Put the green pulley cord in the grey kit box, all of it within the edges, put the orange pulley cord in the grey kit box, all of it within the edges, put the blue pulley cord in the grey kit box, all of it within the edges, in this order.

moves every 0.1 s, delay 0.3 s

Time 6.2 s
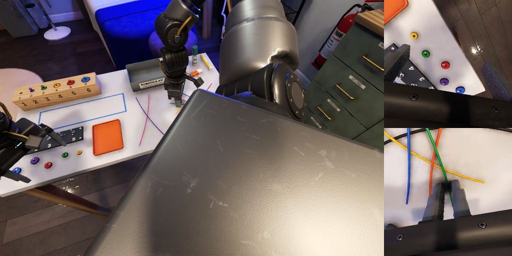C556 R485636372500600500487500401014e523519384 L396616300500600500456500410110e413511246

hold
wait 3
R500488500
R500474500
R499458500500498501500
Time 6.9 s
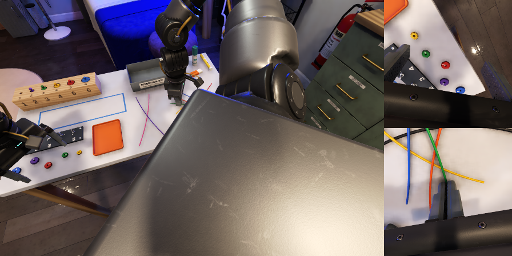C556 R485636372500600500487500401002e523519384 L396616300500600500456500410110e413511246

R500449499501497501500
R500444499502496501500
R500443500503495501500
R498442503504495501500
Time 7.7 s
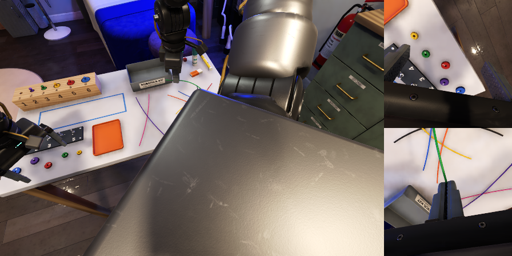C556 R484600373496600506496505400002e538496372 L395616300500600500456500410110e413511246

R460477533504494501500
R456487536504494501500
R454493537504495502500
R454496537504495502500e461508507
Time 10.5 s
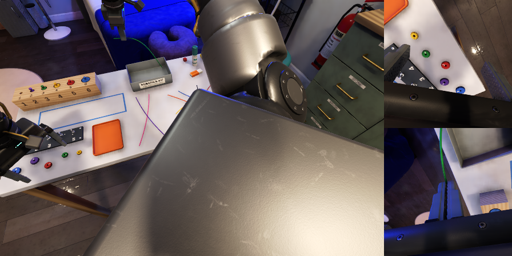C556 R432600422488597519513521403002e490510374 L396616300500600500456500410110e413510245

R519531460492519499500
R518531461492518499500
R514533469492517498500
R508534479494515498500
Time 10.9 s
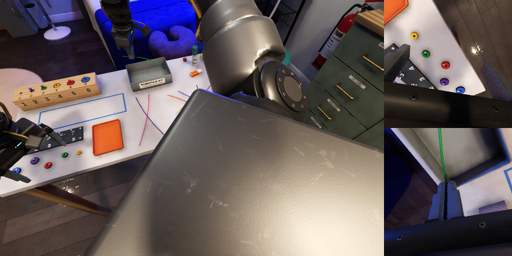C556 R437614411492599513491513401002e494516378 L396616300500600500456500410110e413511246

R502535487495513498500
R497532493496510499500
R494523495498506500500e483510497
R492513495499503500514e483499493
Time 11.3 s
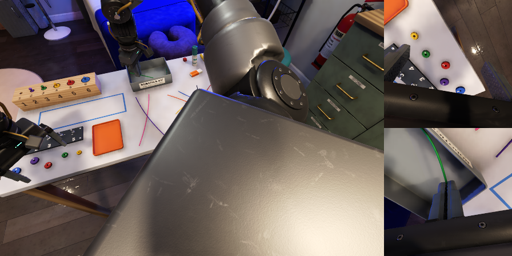C556 R441627401496600506470505405002e493523380 L396616300500600500456500410110e413511246

R494505496e487496494
hold
hold
hold
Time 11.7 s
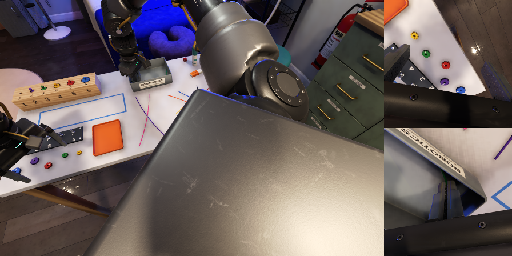C556 R439634399497600504465503407004e487525379 L396616300500600500456500410110e413511246

hold
hold
hold
hold
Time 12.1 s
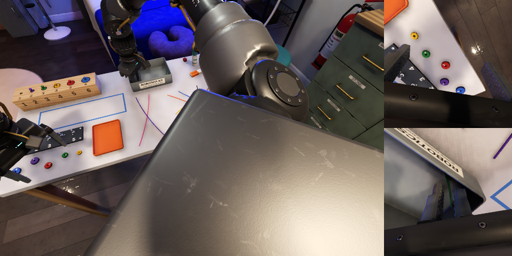C556 R439634399497600504465503406016e487525378 L396616300500600500456500410110e413511246

R500485500
R502470499500500500504
R512458494499501500500
R528460488499502499500
R545474481499503499500
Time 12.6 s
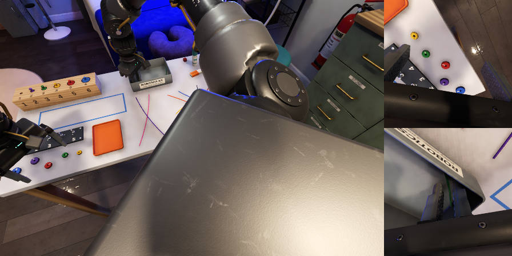C556 R439631399497600504465503406016e489522378 L396616300500600500456500410110e413511245

R558491476498503499500
R565507473498503498500
R564514473498503498500
R561520473
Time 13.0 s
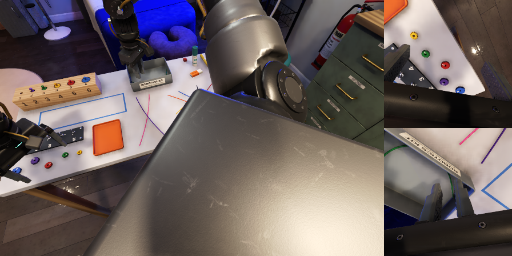C556 R451618394498600503462502407020e506513381 L396616300500600500456500410110e413511246

R555524475498502499500
R537528483
R519528492499502499500
R505519498
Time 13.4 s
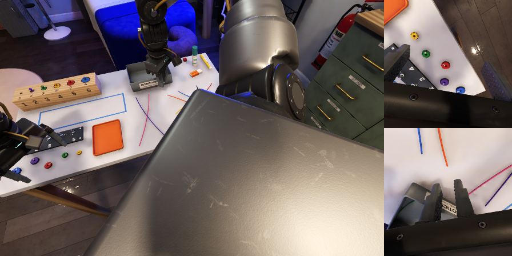C556 R475624384499600501459501409020e528519384 L395616300500600500456500410110e413511246

hold
hold
hold
hold
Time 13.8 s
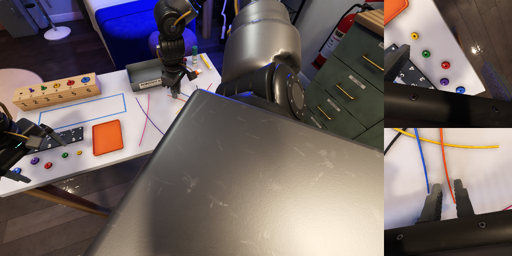C556 R483633381500600500457500410020e530524385 L396616300500600500456500410110e413511245

R500505500
R500510499500501500500
R500510499
R500506499
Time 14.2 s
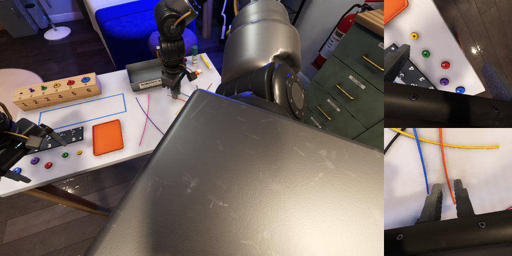C556 R482633381500600500457500410020e529524385 L395616300500600500456500410110e413511246

R500502500
hold
hold
R500500500500500500480
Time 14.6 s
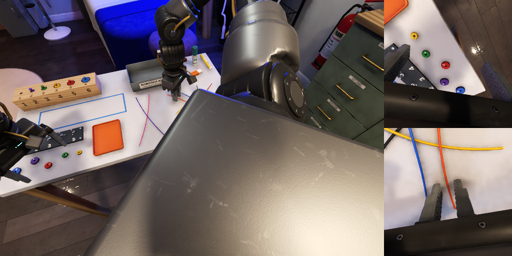C556 R483636380500600500457500410020e528525386 L396616300500600500456500410110e413511246

hold
hold
hold
hold
hold
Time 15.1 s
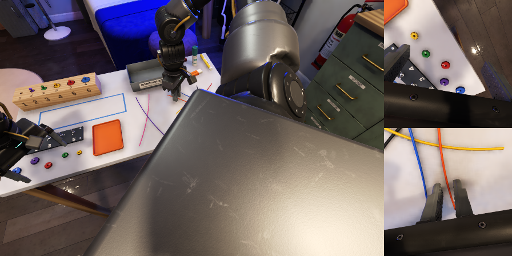C556 R483636381500600500457500410003e528525386 L396616300500600500456500410110e413511246

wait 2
R500487499
R500473499
R500456500501496501500
R500447500502493501500
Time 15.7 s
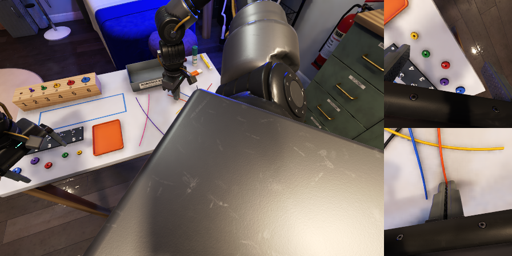C556 R483635380500600500457500410002e529525385 L396616300500600500456500410110e413511245

R499441500503490501500
R500440500504490501500
R496440503504489501500
R491441506504488501500
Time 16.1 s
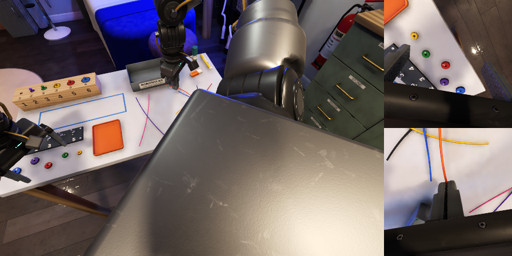C556 R482616381498600502464501407002e537516382 L395616300500600500456500410110e412511246

R480448513505487501500
R469456520505486501500
R459470527505486501500
R453482532505487501500
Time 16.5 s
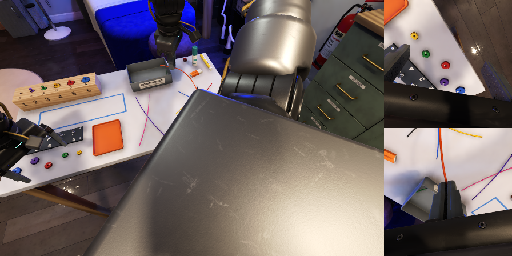C556 R479593383495600507479506402002e540503376 L395616300500600500456500410110e412511246

R450492534505488501500
R449497535505489501500
R448498534505489502500
R449499534505490502500
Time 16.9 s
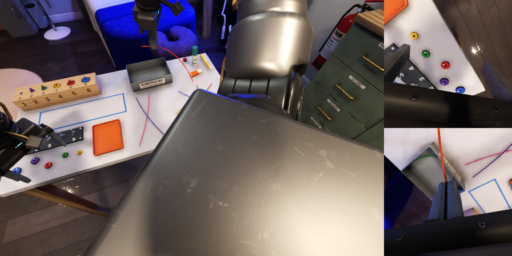C556 R462584394493599512497512401002e524495373 L396616300500600500456500410110e413511246

R453499532505491501500
R458500529505492501500
R465499524504493501500
R473499519503494501500
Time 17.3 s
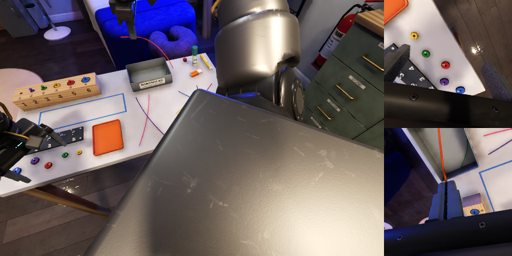C556 R442584407490598516510518402002e504496371 L396616300500600500456500410110e413511246

R482499513503496501500
R489500508502498500500
R494500504501499500500
hold
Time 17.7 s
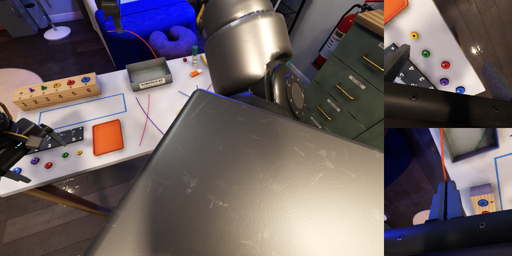C556 R431584415487597520518522404002e492499369 L396616300500600500456500410110e413511246

R500500500
hold
hold
hold
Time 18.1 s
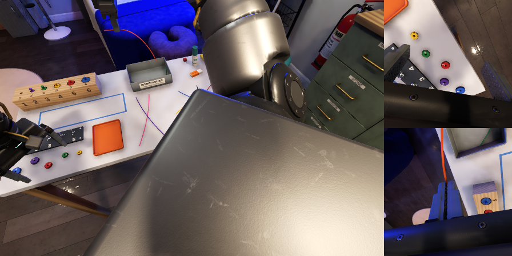C556 R429584416487597520519522404002e490500369 L396616300500600500456500410110e413511246

hold
hold
hold
hold
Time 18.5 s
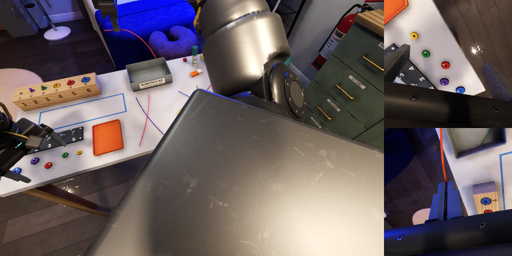C556 R429584416487597520519522404002e491499369 L396616300500600500456500410110e413511246

hold
hold
hold
hold
